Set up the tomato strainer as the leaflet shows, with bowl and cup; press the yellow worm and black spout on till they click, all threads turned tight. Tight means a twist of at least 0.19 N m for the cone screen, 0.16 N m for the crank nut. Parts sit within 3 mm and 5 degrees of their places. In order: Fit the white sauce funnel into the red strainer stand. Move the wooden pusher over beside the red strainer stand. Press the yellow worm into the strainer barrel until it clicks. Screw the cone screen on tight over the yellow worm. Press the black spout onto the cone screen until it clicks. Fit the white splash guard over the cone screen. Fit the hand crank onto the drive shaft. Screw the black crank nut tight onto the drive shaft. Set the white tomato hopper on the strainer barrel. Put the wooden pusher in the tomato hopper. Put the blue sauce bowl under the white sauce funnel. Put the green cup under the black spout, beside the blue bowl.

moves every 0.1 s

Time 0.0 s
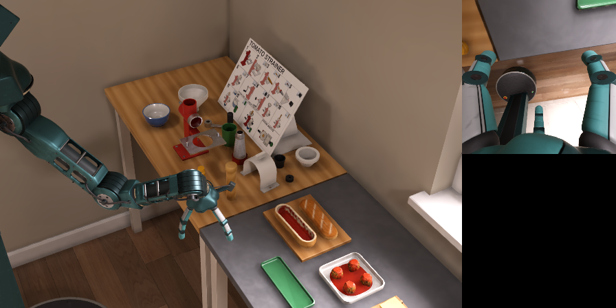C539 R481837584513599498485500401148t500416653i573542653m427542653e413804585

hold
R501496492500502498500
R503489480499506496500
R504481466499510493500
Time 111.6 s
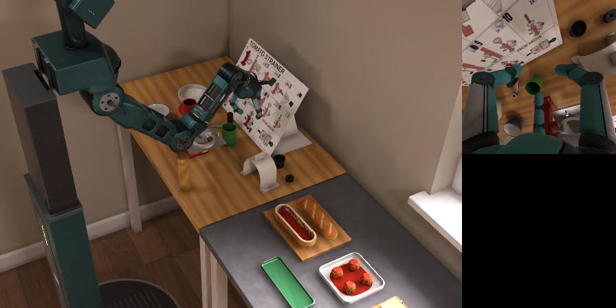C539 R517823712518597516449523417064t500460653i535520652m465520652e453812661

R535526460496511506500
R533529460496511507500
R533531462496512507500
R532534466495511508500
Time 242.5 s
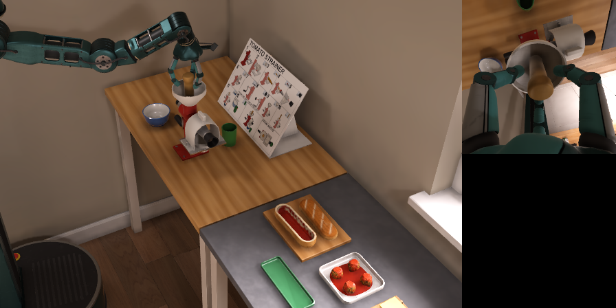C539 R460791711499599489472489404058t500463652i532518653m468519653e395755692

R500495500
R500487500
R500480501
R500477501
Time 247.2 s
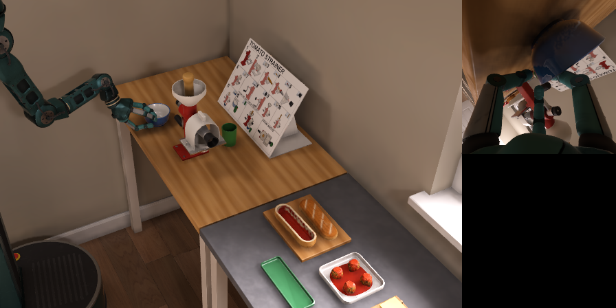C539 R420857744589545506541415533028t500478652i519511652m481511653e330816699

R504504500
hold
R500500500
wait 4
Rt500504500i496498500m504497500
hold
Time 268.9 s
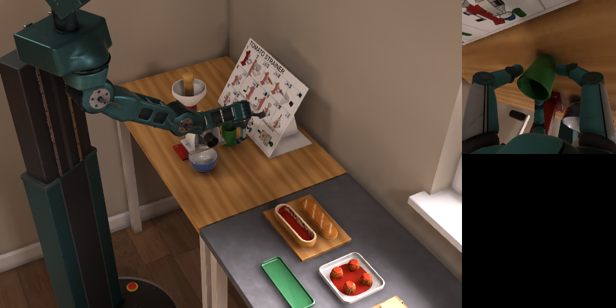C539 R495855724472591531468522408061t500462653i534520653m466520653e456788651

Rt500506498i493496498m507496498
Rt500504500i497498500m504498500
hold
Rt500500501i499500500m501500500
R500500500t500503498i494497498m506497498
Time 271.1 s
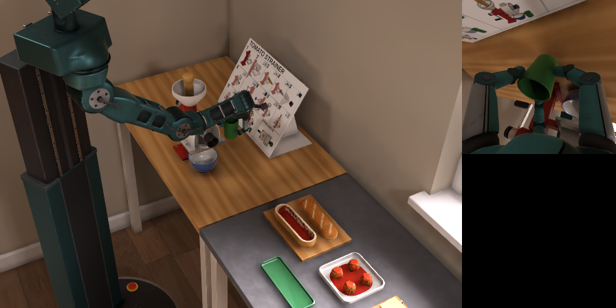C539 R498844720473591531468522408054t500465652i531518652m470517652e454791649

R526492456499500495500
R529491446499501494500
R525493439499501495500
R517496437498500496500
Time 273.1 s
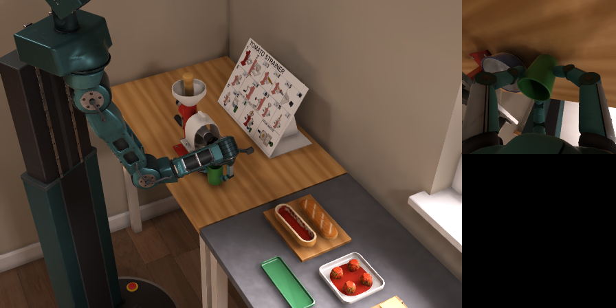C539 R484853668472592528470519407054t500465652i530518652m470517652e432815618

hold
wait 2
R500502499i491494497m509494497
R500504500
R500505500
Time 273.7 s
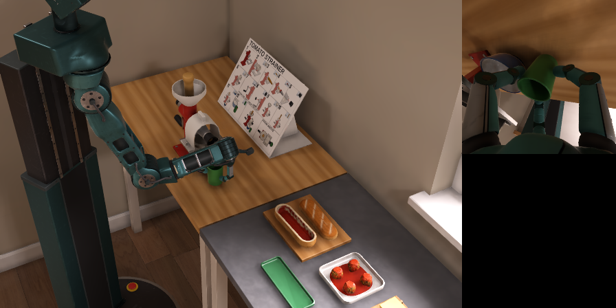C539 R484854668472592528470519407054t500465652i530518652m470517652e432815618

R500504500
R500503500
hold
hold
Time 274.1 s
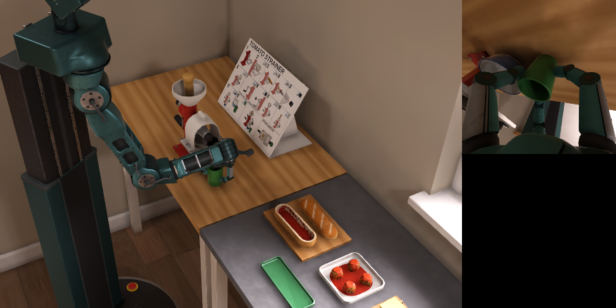C539 R484855668472592528470519407053t500465652i530518652m470517652e432815618

R500501500
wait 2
Rt500506499i492494497m508494497
Ri492494497m508494497
Ri492494497m508494497
Ri492494497m508494497
Rt500505499i494495498m506495498
Rt500502500i498498500m502498500
Rt500499500i501500500m499500500
Rt500499500i501501500
Rt500498500i502501500m498501500
Rt500498500i502501500m498501500
Rt500494500i505503500m495503500
Rt500492500i507504500m493504500
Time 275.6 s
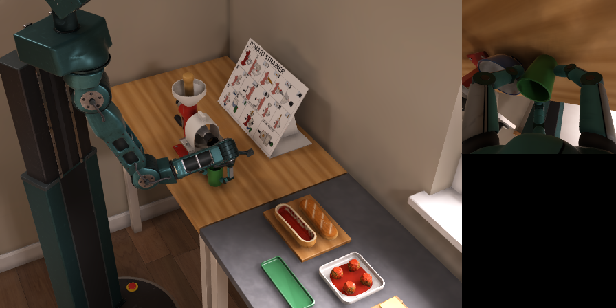C539 R484856668472592528470519407061t500461652i533519652m467519652e431815618

hold
Rt500496500m495503500
Ri502501501m497501501
Ri502501501
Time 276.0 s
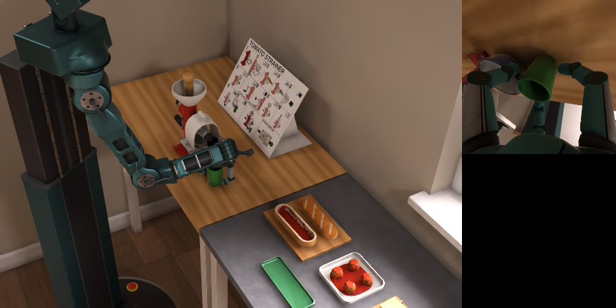C539 R484856668472592528470519407075t500454652i539523652m460523652e431815618

R500498500
R501488499
R502477498
R502471498
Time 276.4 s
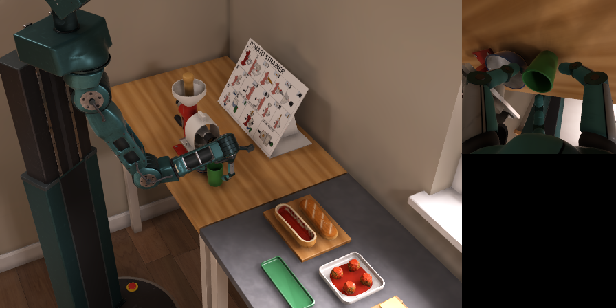C539 R484849667472592528470519407076t500454652i540523653m460523653e432814618

R503470497
R508474492499503499500
R514478484500506498500
R521479471501509494500
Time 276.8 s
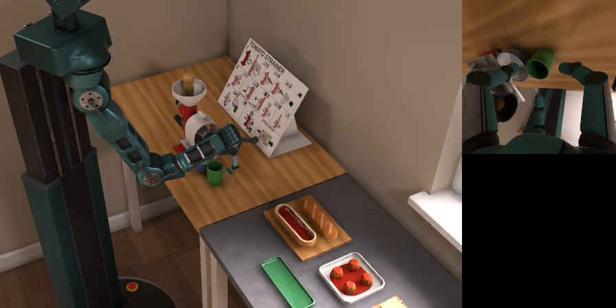C539 R489838662477593529465520409076t500454652i540523653m460523653e436813618

R524478462501511491500
R519482466501510492500
R512487476501507494500
R506493488500504497500
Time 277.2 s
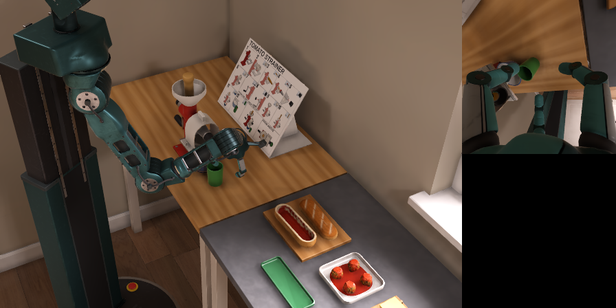C539 R498831649491594534455527414076t500454652i540523653m460523653e437813613

hold
hold
hold
hold
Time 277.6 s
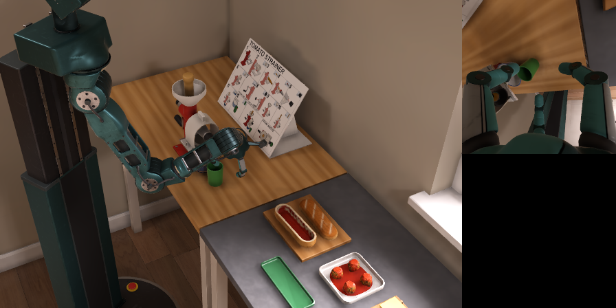C539 R498830649492594533455526415076t500454652i540523653m460523653e437813612

hold
hold
hold
hold
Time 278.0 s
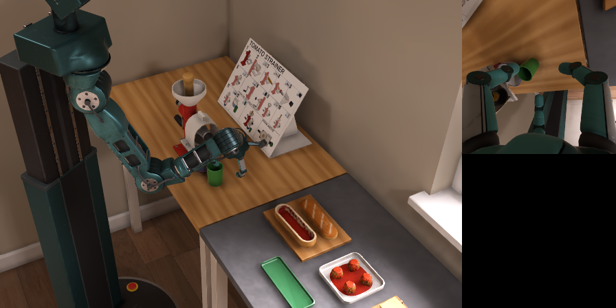C539 R498830649492594533455526415076t500454652i540523653m460523653e437813612

hold
hold
hold
hold
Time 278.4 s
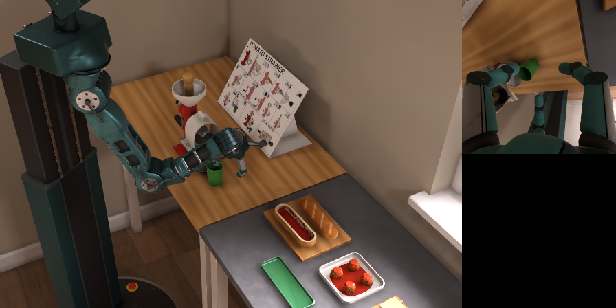C539 R498830649492594533455526415076t500454652i540523653m460523653e437813612

done
